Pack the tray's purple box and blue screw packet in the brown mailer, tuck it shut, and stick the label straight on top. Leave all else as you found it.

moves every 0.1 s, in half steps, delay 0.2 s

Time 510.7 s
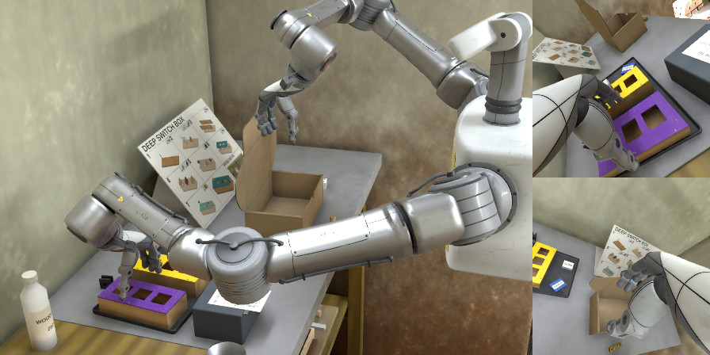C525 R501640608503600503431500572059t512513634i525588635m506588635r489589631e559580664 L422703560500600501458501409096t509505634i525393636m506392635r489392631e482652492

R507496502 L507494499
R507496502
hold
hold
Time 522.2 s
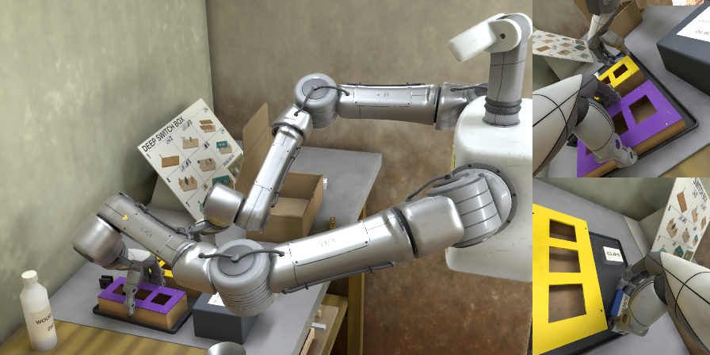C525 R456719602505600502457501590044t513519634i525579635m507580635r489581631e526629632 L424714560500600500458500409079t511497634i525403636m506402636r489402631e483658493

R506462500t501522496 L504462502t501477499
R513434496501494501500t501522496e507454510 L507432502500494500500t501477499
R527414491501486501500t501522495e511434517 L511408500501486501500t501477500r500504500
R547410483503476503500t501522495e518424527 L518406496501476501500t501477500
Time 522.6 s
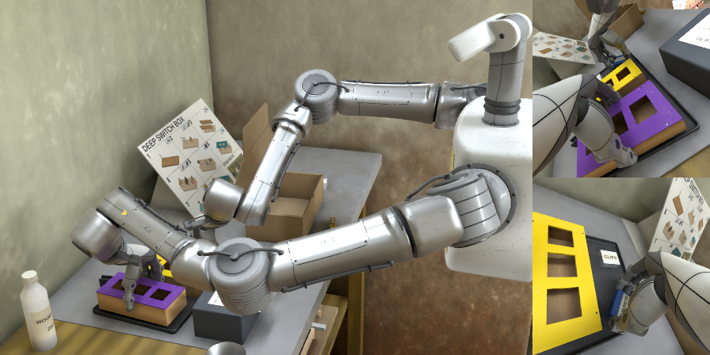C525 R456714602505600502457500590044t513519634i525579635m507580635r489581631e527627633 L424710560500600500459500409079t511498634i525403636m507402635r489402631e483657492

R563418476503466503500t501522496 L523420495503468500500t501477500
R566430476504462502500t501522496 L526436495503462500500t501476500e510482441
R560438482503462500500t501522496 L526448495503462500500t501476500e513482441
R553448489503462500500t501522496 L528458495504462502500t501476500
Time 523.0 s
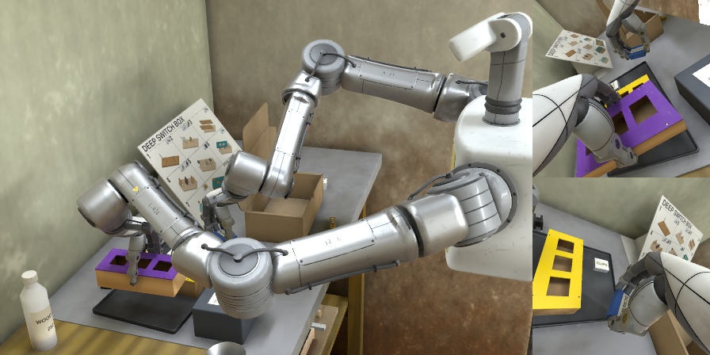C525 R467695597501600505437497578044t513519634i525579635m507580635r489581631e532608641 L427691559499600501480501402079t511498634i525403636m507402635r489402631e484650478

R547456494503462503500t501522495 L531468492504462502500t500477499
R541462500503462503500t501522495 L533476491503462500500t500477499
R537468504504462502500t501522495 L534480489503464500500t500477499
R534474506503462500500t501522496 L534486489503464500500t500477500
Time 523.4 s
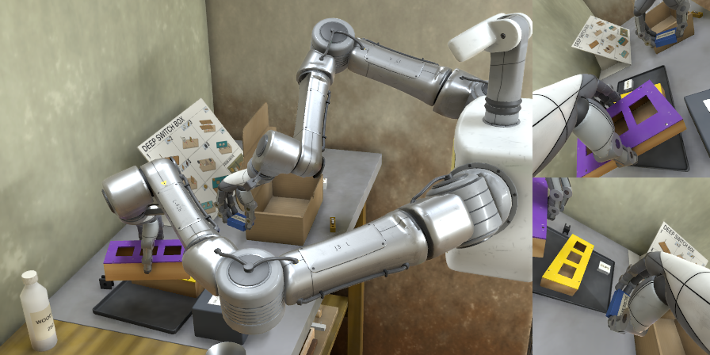C525 R477685595497600508419493558044t513519634i525579635m507580635r489581631e538599649 L433684558498600502508503400079t511498634i525403636m507402635r489402631e488647465

R531478509501462501500t501522496e533484546 L534488489501464501500t500477500
R529478511503464503500t501522496 L534488489501464501500t500477500
R529480511503466503500t501522496 L533488491504466502500t500476499
R524484508501474501500t501522495 L526492492503474500500t500476499
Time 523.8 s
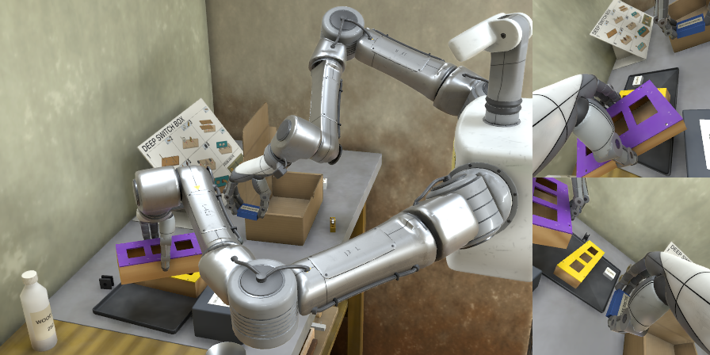C525 R482681597494599509407491536044t513519634i525579635m507580635r489581631e544596656 L438682556497600503531504405079t511498634i525403636m507402635r489402631e492646457

R514490506501482501500t501522495 L517494495501482501500t500476499
R507494504t501522495 L510496499500492500500t500477500
Rt501522496 Lt500477500
Rt501522496 Lt500477500
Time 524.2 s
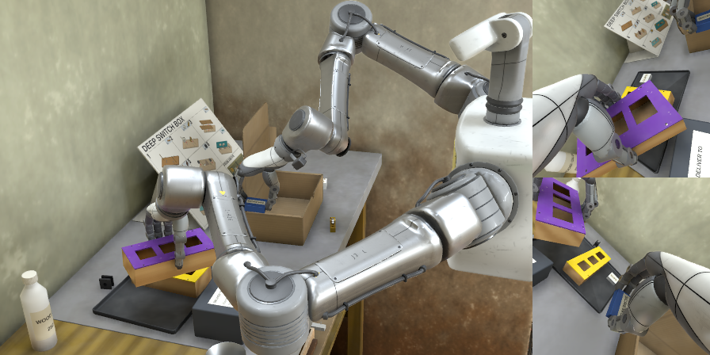C525 R485678598491599509403489520044t513519634i525579635m507580635r489581631e549595663 L443681554495600504547506412079t511498634i525403636m507402635r489402631e495646452

Rt501522496 Lt500476499
Rt501522496 Lt500476499 B499500500
Rt501522495 Lt500476499 B492497497
Rt501522495 Lt500477499 B479491492
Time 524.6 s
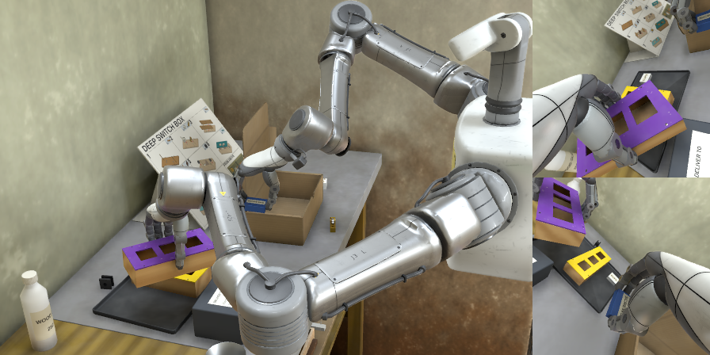C525 R486678598491599509403489520044t513519634i525579635m507580635r489581631e550594664 L443681554495600504547506412079t511498634i525403636m507402635r489402631e495646451

Rt501522495 Lt500477499 B464485486
Rt501522496 Lt500477500m500506500 B453481482
Rt501522496 Lt500477500 B447479479
Rt501522496 Lt500477500 B448479480
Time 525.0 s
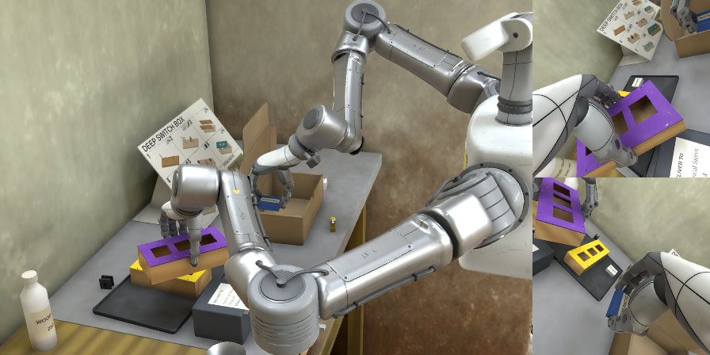C525 R501678603491599509403490523044t513519634i525579635m507580635r489581631e568594666 L457681560496600504543505410079t511498634i525403636m507402635r489402631e506645455

Rt501522496 Lt500476500 B455482482
Rt501522495 Lt500476500 B466486487
Rt501522495 Lt500476500 B481492492
Rt500522495 Lt500477499
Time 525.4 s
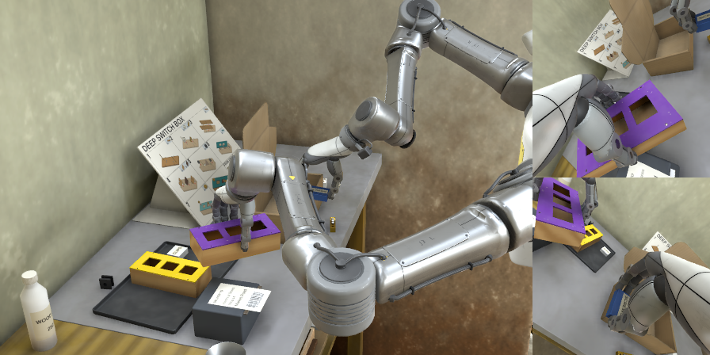C525 R526678609491599510405489528044t513519634i525579635m507580635r489581631e594595668 L480680569495600504539506408079t511498634i525403636m507402635r489402631e522646462

Rt500522496 Lt500477499
Rt500522496 Lt500477499
Rt500522496 Lt500477500
Rt500522495i499489498 Lt500477500
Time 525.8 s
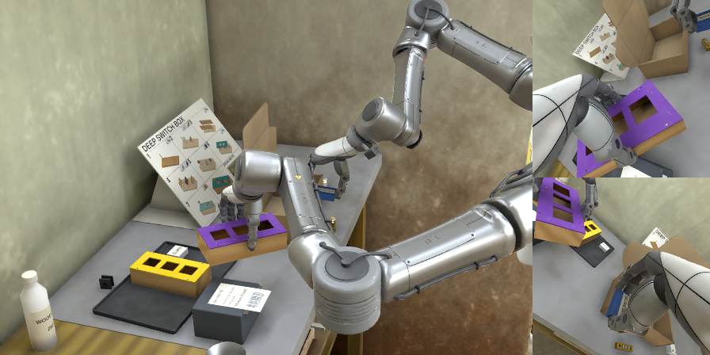C525 R526679609492599510405490529044t513519634i525579635m507580635r489581631e597595669 L479681569496600504538505408079t511498634i525403636m507402635r489402631e523646463

Rt500522495 Lt500477500
Rt500522495 Lt500476500
Rt500522496 Lt500476499
Rt500522496r500496499 Lt500476499
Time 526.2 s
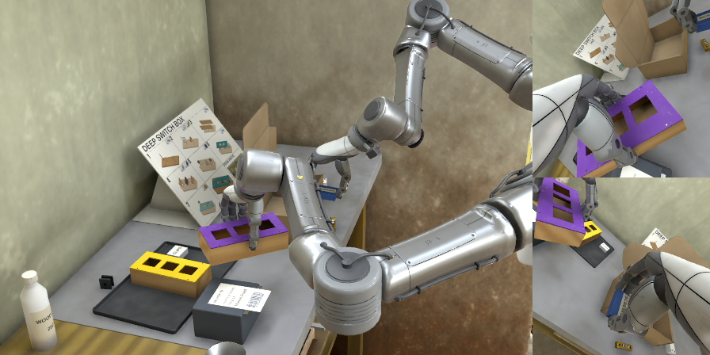C525 R527678609492599510405489529044t513519634i525579635m507580635r489581631e597594669 L481680569496600504538506408079t511498634i525403636m507402635r489402631e523646462

Rt500522496 Lt500477499
R506496503t500522496 L506496503t500477500
R507496516500498500500t500522495r500497500 L512496516500494500500t500477500
R506498536t500522495 L520496533500488500500t500477500
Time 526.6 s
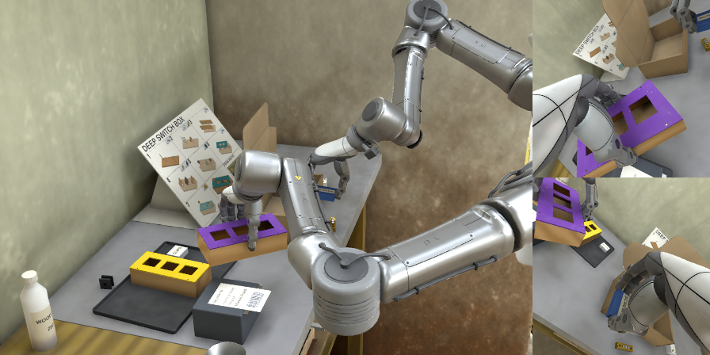C525 R527678609492599510405489529044t513519634i525579635m507580635r489581631e597594669 L480681569496600504538506408079t511498634i525403636m507402635r489402631e523646462

R510500565500494500500t500522495 L533498560499476499500t500476499
R513500592500492500500t500522496e565510562 L542500584499468499500t500476499
R516502606500490500500t500522496r500496499e578512567 L549498600499464499500t500476499
R516498609500490500500t500522496e583508561 L553498602499462499500t500477500
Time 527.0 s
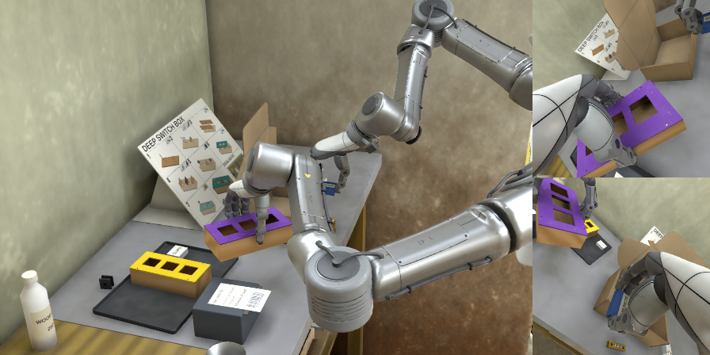C525 R528678618492599510404490526044t513519634i525579635m507580635r489581632e602595674 L484681578497600503549505413079t511498634i525403636m507402635r489402631e521648468

R516498606500490500500t500522495e582510554 L551498597499460499500t500477500
R516498606500490500500t500522495e581510547 L550498596499460499500t500477500
R514500608500490500500t500522495e577510540 L550498599499462499500t500476499
R514500608500492500500t500522496 L549500600500462500500t500477499r501504501
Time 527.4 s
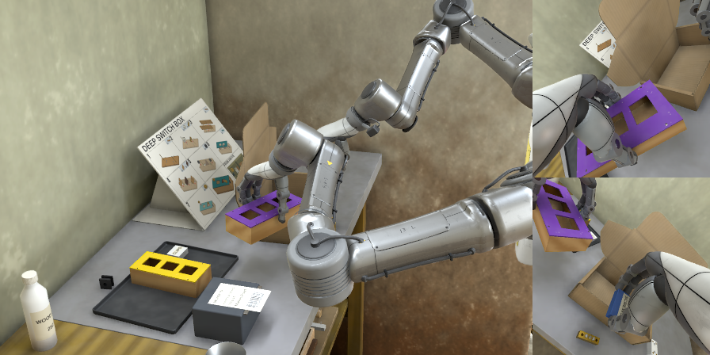C525 R531679644491599509402490517044t513519634i525579635m507580635r489581631e624597690 L496681601498600501574503433079t511498634i525403636m507402635r489402631e515654496

R514500608500492500500t500522496 L546502603500464500500t500477499i498513500
R514498605500490500500t500522496 L541504604500466497500t500477500
R514496605501490499500t500522495e549496511 L533506607500472497500t500477500r500503500
R513498604501490499500t500522495e538490505 L524508607500478500500t500477500i499513500r500502500
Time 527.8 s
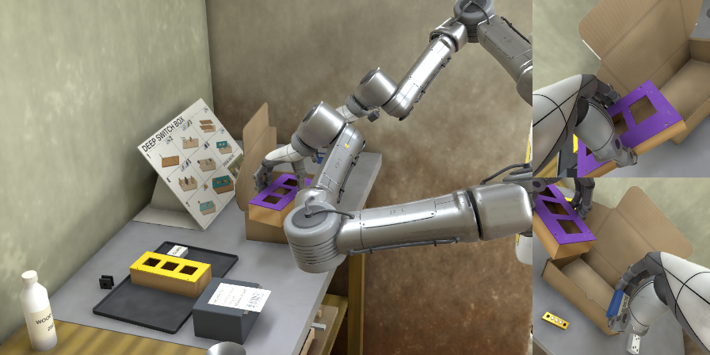C525 R534679667491599508401490511044t513519634i525579635m507580635r489581631e639599696 L505682623499600500589501455079t511498634i525403635m507402635r489402632e517655525

R512498605500490500500t500522495e528488501 L513510606500484500500t500477500
R513498604500492500500t500522496e521490499 L506514605501488501500t500477499
R510496601503492500500t500522496e514496500 L500518605501492501500t500477499
R512496594503492500500t500522496e506504503 L499526598501494501500t500477499
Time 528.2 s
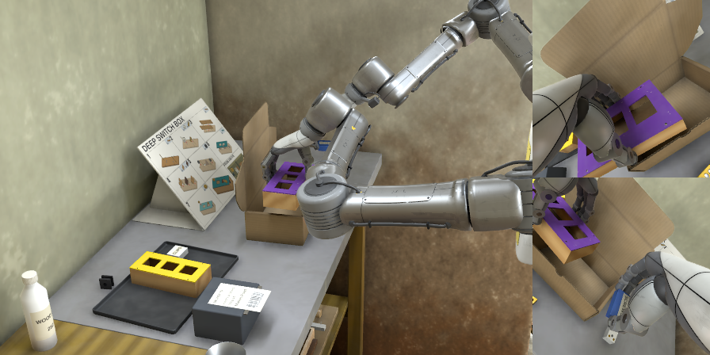C525 R536679689491599507400491503044t513519634i525579635m507580635r489581631e647596696 L508685646500600499595500468079t511498634i525403635m507402636r489402632e526653550

R510496571501492499500t500522495e500506503 L497548566t500477500r500503500
R506496544t500522495 L495570532t500477500
R502496517t500522495 L493580504t500477500
Rt500522496m499493498 L494578494t500477500
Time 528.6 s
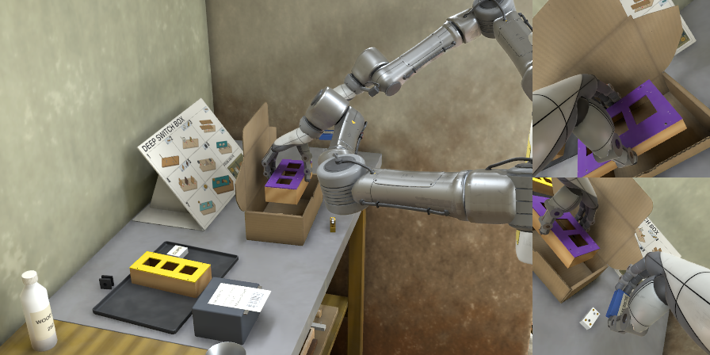C525 R538679706491599507400491498044t513519634i525579635m507580635r489581631e649597697 L508695662500600499596500471079t511498634i525403635m507402636r489402632e535654564

Rt500522496 L497572494t500477499e511534500
Rt500522496 L500564497t500477499
Rt500522495 L501546499t500477499
Rt500522495m500493498 L502532496t500477500
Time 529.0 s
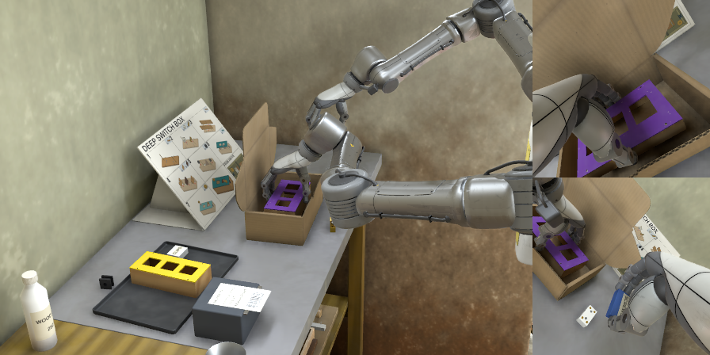C525 R538679706492599508400492498044t513519634i525579635m506580635r489581631e649597697 L507709661500600499595500470079t511498634i525403635m507402636r489402632e537660564

Rt499522495 L500514494t499477500
Rt499522495 Lt499477500
Rt499522495 Lt499477500
Rt499522495 Lt499477500
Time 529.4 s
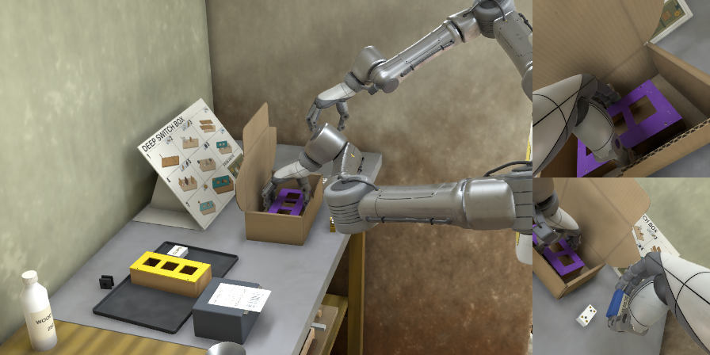C525 R538679707492599508400492498044t513519634i525579635m506580635r489581631e649597697 L507714662499600500595500470079t511498634i525403635m507402636r489402632e538664564

Rt499522496 Lt499477499
Rt499522496 Lt499476499
R500498494t499522495 Lt499476499
R500500492500498500500t499522495 Lt499477500
Rt499522495 Lt499477500
Rt499522495 Lt499477500
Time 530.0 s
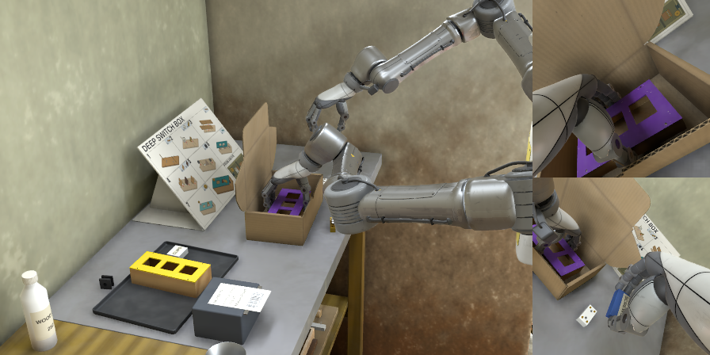C525 R538679706492599508400492498044t513519634i525579635m506580635r489581631e649597697 L507714662500600500595500470079t511498634i525403635m507402636r489402632e538664564

Rt499522495 Lt499477500
Rt499522495 Lt499476499
Rt499522496 Lt499485500i499508500m500504500r500502500
Rt499522496 Lt500496500i500502500m500501500r500501500
Rt499522495 L499500496t500501500i500499500m500499500r500499500
Rt499522495 L499498496
Rt498522495 L502494496t500500501i500499500m500499500r500498500
Rt498522495 L503484494t500500501i500499500m500498500
Rt498522495 L503474494t500503500i500496500m500496500r500496500
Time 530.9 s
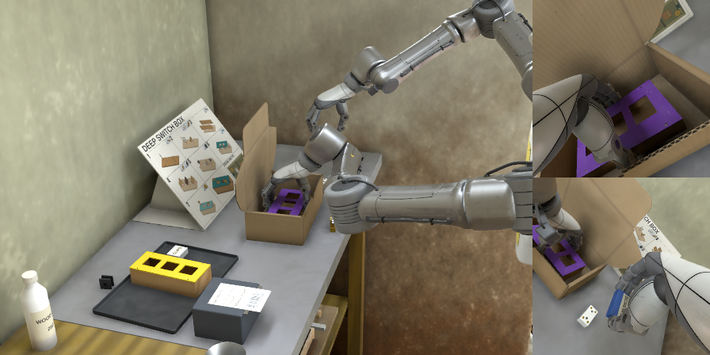C525 R538679706492599507400492497044t513519634i525579635m506580635r489581631e649597697 L507714662500600500595500470083t510500634i525401635m507401636r489401632e538664564

Rt498522495 L503464494t499504500i500493500m500494500r500494500
R500498492t498522495 L503452494
R491500479500502500500t498522495 L503428492t500501500e489462503
R478506460499504499500t498522495 L502414482501500499500r500499500e479456492
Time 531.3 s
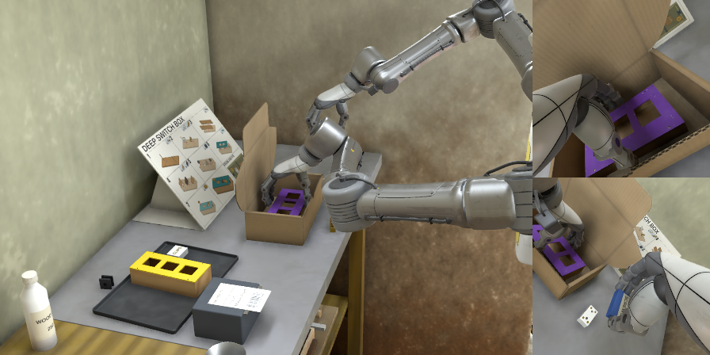C525 R538679706492599507400492497044t513519634i525579635m506580635r489581631e649597697 L507708661499600500595500470093t510504634i525395635m507395636r489395632e537661563

R462512437500506497500t498522495 L497414459506504497500
R448518417499508496500t498522495 L489430433510510499500
R440518405499508496500t498522495 L480452406514514498500
R440520402499508496500t498522496e416518481 L476470390516516496500
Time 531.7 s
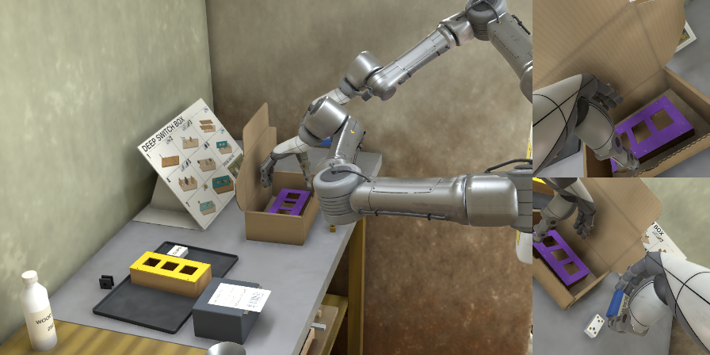C525 R530682695494600507400494502044t513519634i525579635m506580635r489581631e641599696 L507691654500600504594502467093t510504634i525394635m507395636r489394632e529655554

R441520404499510496500t498522496 L474478386517518495500e451524362
R444520407499510496500t498522495 L476478388518520496500e462520359
R447526412499508496500t498522495 L479478388518520496500e474518359
R451536425500506497500t498522495 L476478388518518496500e485514360
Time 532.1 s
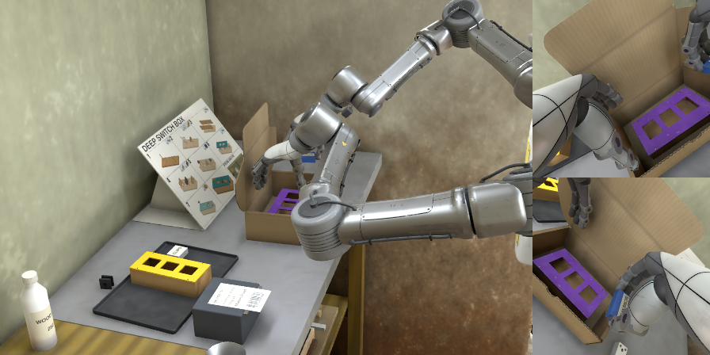C525 R519686677498600506400497508044t513519634i525579635m506580635r489581631e628601693 L502686635502599515590504457093t510504634i525394635m507395636r489394632e520659533

R464560454499504499500t498522495 L472480389519518493500
R478572482t497522495 L461480396520520492500
R489570497t497522495 L444484415523520486500
R496556501t497522495 L425486436524520482500
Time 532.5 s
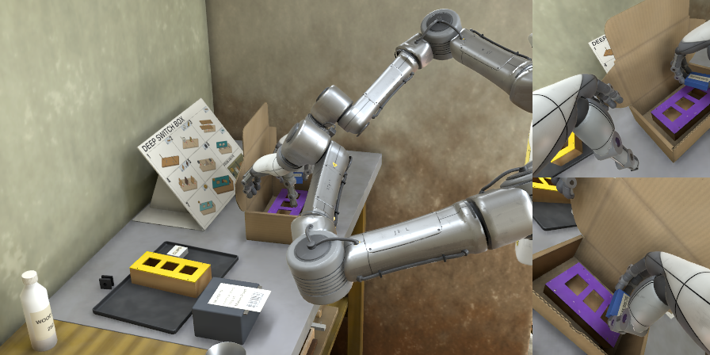C525 R510696665501600505401500512044t513519634i525579635m506580635r489581631e613607688 L497682613508596528584509447093t510504634i525394635m507395636r489394632e516662504

R500540503t497522495 L412488454526518478500
R501526501t497522495 L416492473525516479500
R503512500t497522495 L438506499520512484500
Rt497522495 L467520523514506489500
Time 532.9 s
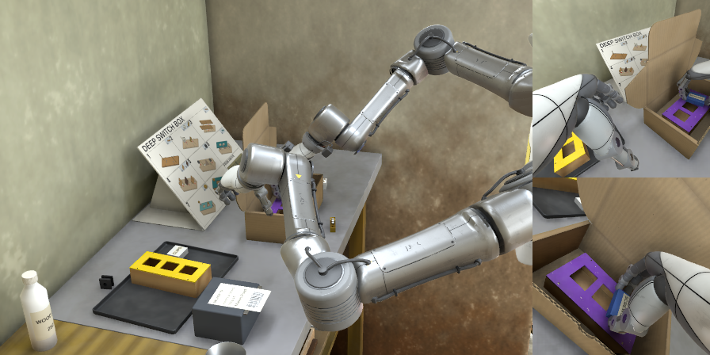C525 R508707665500600505401500512044t513519634i525579635m506580635r489581631e610617688 L481679602525588541577508437093t510504634i525394635m507395636r489394632e518661484

Rt497522495 L497534547509502495500
R503502500t497522495 L516540554
Rt497522496 L520534547
Rt497522496 L515522533
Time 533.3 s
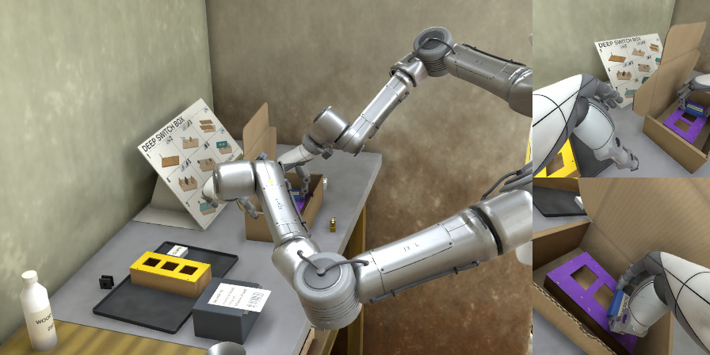C525 R508708665500600505401500512044t513519634i525579635m506580635r489581631e610619688 L476684608533581548574509433093t510504634i525394635m507395636r489394632e518664488

Rt497522495r501497500 L510512516
Rt497522495
Rt497522495 L501498499
Rt497522496m501493498
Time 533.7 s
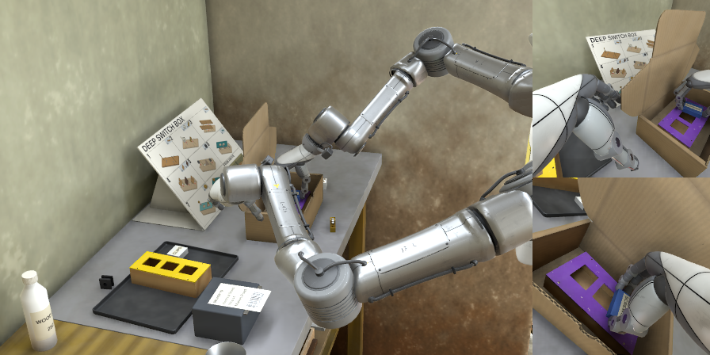C525 R508708665500600505401500512044t513519634i525579635m506580635r489581631e610619688 L478688613533582548574509434093t510504634i525394635m507395636r489394632e519668494

Rt497522496
Rt497522496m500493498
Rt497522495 L501498499
Rt497522495 L500498497
Rt497522495
Rt497522496
Rt497522496
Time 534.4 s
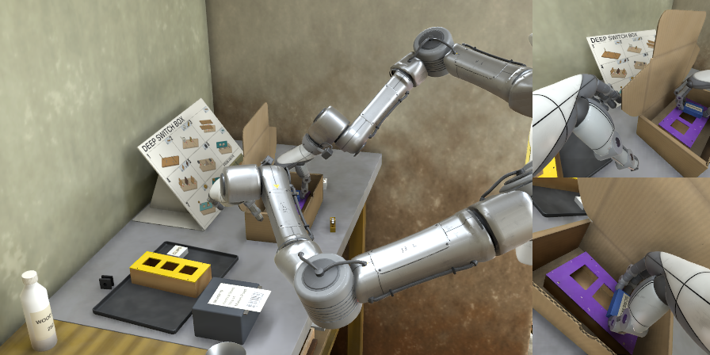C525 R508708665500600505401499512044t513519634i525579635m506580635r489581632e610619688 L478688613533582548574509434093t510504634i525394635m507395636r489394632e519668494

Rt497522496 Lt500501500i500501500
R503506500t497522495 L504498502t500498500i500504500m500504500r500503500
R503510500t497522495r500496499 L506498506t501494500i500508500m500507500r500507500
R504512499t497522495 L508498506t502491500i500510500m500510500r500510500
R503514500t497522496 L511498503t502491500i500510500m500510500r500510500
R503514500t497522496r500497499 L516500499t502491500i500510500m500511500r500510500
Rt497522496 L518500496t502491500i500511500m500511500r500510500
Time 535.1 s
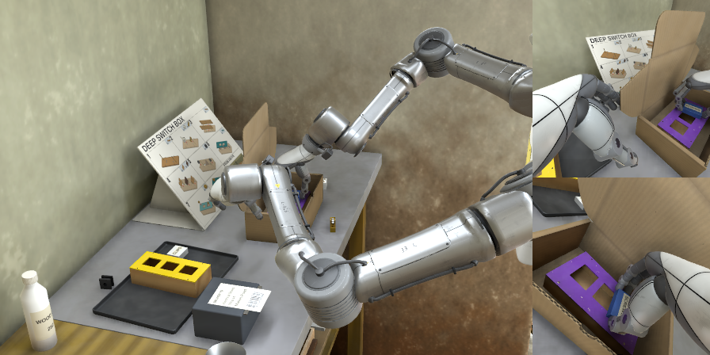C525 R508708665500600505401499512044t513519634i525579635m506580635r489580631e609619688 L479688614533582548574509434076t511496634i525404635m507403636r489403632e519668494

Rt497522496i500490498r500498500 L521500496t502491500i500498500m500511500r500511500
Rt497522496 L523500495t502491500i500496500m500505500r500505500
Rt497522496 L526500498t500501500i500502500m500500499r500504500e500500494
Rt497522496 L525500501t500498500i500509500m500500499
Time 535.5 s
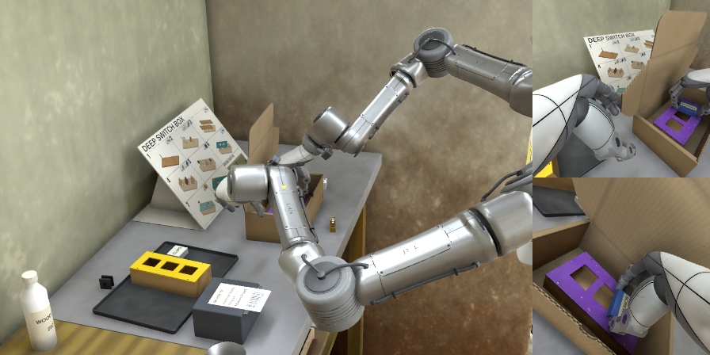C525 R508708665500600505401499512044t513519634i525578635m506579635r489580631e609619688 L482688614532582548575509434057t512487634i525410636m506416636r489414632e520669493

Rt497522496 L528500506500498500500t500491498i500513499m500502499
Rt497522496 L531500509500492500500t501481497i500515499m500505499
Rt497522496m500494499 L534500515499486499500t500488498i500511499m500503500
Rt497522496 L535502516499482499500t499495499i500510499m500506500r500502500
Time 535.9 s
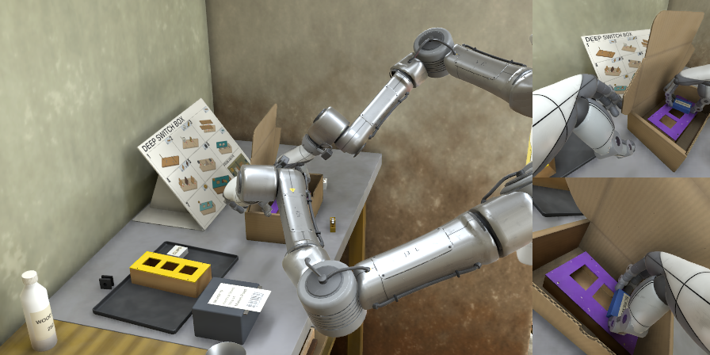C525 R508708665500600505401499512044t513518634i525578635m506579635r489580631e609619688 L488688614532582548576509435046t514478633i524413635m506418634r489418632e521671491

Rt497522496 L535502522500480500500t498509502i501502500m500499501r500501500
Rt497522496 L533502526500480500500
Rt497522496 L529500530500478500500i501500501
Rt497522496 L525500532500478500500
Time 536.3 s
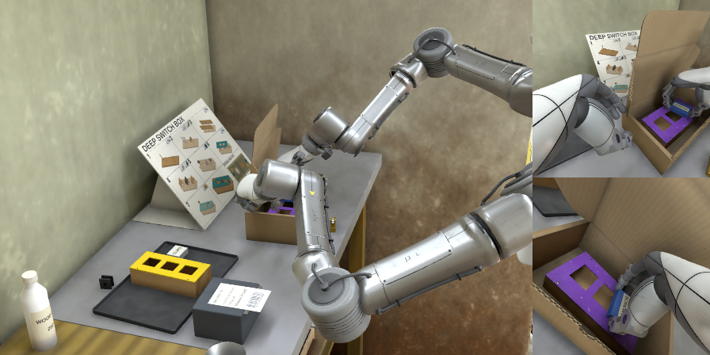C525 R508708665500600505401499512044t513519634i525578635m506579635r489580631e609619688 L494688617525582552584509446037t515474633i524420635m506422635r489419632e523677495

Rt497522496 L520500536500480500500t500501500i501499501
Rt497522496 L518498536500482500500
Rt497522496 L513496534499482501500
Rt497522496 L511496534499482501500
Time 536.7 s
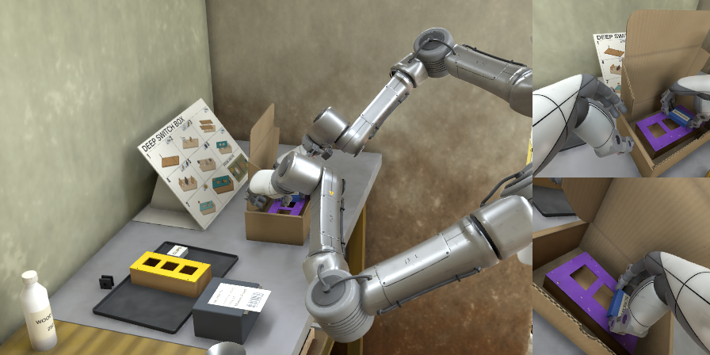C525 R508708665500600505401499512044t513519634i525578635m506579635r489580631e609619688 L498688624517581555591509459042t514479634i525420636m506420635r489419632e525682504

Rt497522496 L508498531500486500500i500499500
Rt497522496 L505500528500490500500
R504514499t497522496 L502500523i500499499
Rt497522496 L501500518
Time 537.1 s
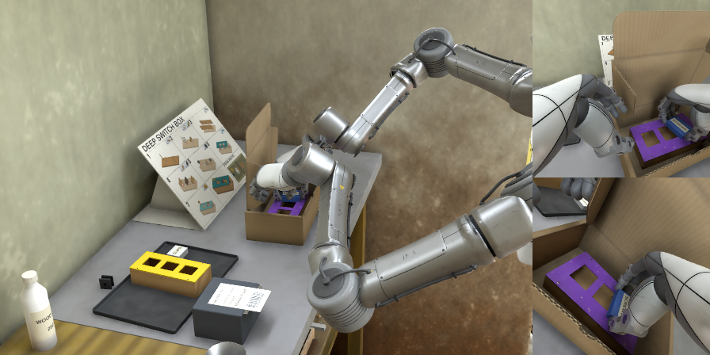C525 R508708665500600505401499512044t513519634i525578635m507579635r489580631e609619688 L499688630511582557595509469043t514479634i525420636m506420635r489419632e526684511

Rt497522496 L500500511
Rt497522496
Rt497522496
Rt497522496
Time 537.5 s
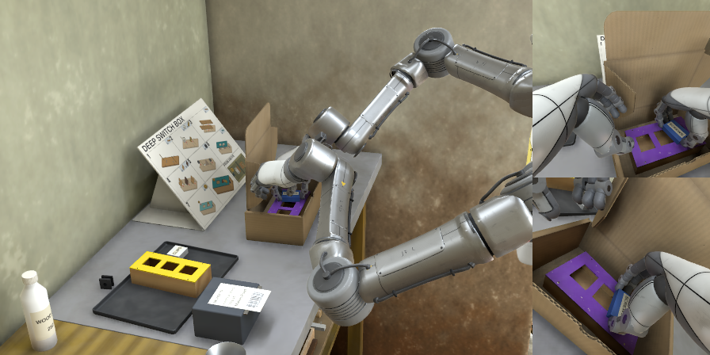C525 R508708665500600505401499512044t513519634i525578635m507579635r489580631e609619688 L500688633510582557595509471043t514479634i525420635m506420635r489419632e527684515

Rt497522496
Rt497522496 Li501499501
Rt497522496
Rt497522496 L499502501
Rt497522496
Rt497522496r500497499 Li500499500
